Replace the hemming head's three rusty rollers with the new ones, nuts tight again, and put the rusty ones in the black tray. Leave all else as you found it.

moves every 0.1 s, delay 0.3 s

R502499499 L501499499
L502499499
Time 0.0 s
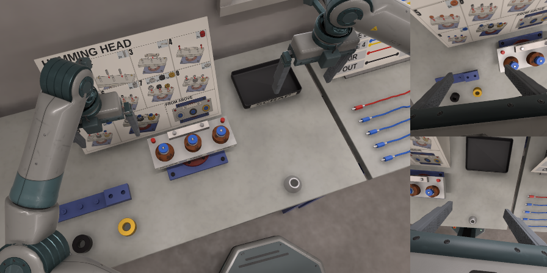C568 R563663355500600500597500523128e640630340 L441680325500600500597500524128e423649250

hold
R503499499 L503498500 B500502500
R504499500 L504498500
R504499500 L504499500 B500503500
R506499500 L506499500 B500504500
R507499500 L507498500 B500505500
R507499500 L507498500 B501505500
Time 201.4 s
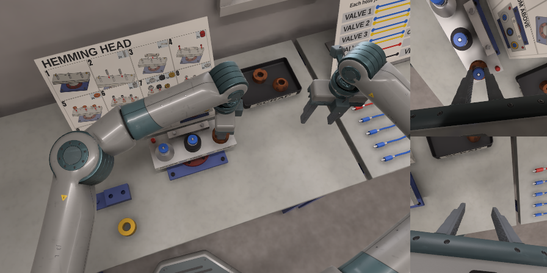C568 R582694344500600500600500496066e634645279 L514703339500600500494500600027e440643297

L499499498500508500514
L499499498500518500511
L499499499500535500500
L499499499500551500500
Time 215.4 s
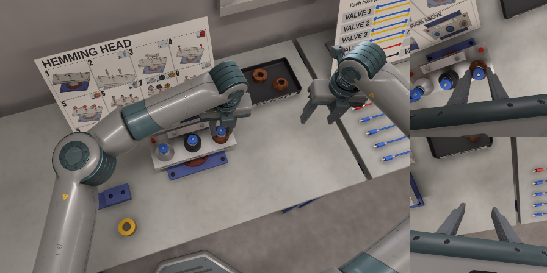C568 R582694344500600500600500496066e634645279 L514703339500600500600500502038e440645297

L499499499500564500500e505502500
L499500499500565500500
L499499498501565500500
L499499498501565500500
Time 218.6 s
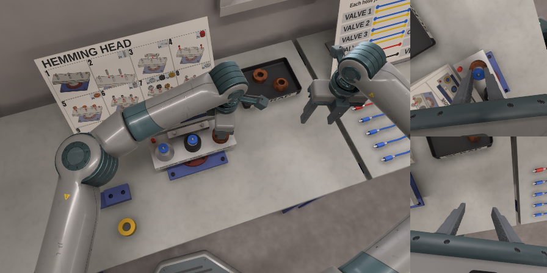C568 R582694344500600500600500496066e634645279 L514703339500600500507500400027e440648297

L499499498500437500500
L499499498500437500500
L499499498500437500500
L499499498500437500500
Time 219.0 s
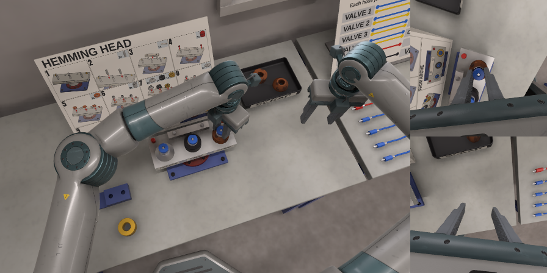C568 R582694344500600500600500496066e634645279 L514703339500600500575500434027e440647297

L499499498500437500500e505497500
L499499498500437500500
L499499498500437500500
L499499498500437500500
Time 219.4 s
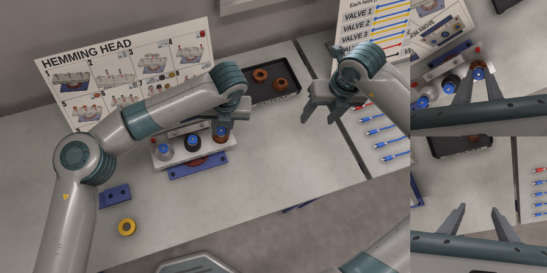C568 R582694344500600500600500496066e634645279 L514703339500600500600500506027e440646297

L499498498500437500500e503495499
L499498498500437500500
L499498498500437500500
L499498498500440500500
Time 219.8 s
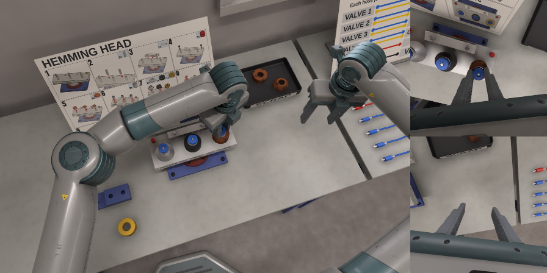C568 R582694344500600500600500496066e634645279 L514703339500600500567500574027e440645297

L499498498500459500500
L499499498500479500500
hold
hold
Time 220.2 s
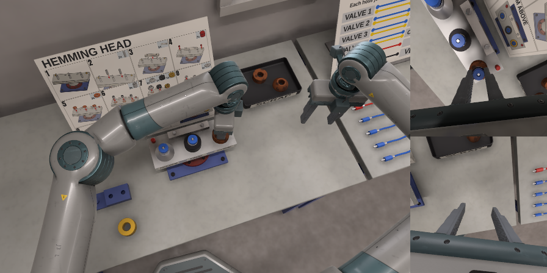C568 R582694344500600500600500496066e634645279 L514703339500600500498500600027e440643297

hold
L499499498500508500515
L499499498500518500511
L499499499500536500500e505501500
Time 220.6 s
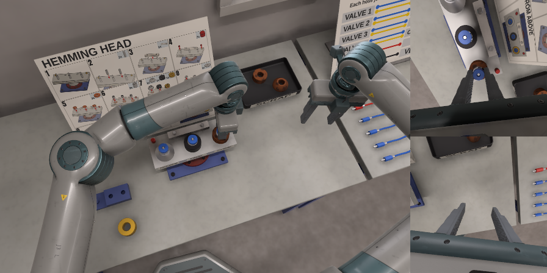C568 R582694344500600500600500496066e634645279 L514703339500600500487500599027e439643297

L499499499500551500500
L500498499500561500500
L500499498500564500500
L500499499500564500500e505503500
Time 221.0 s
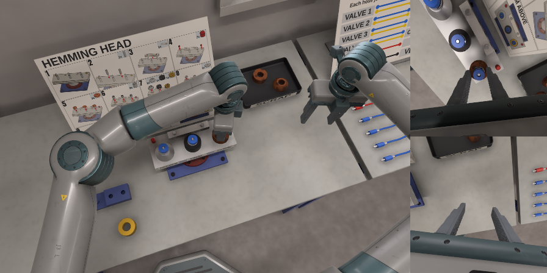C568 R582694344500600500600500496066e634645279 L514703339500600500525500597038e440643297

L499499499500565500500
L498499499500565500500
L499499498500565500500
L499499498501564500500e502502500
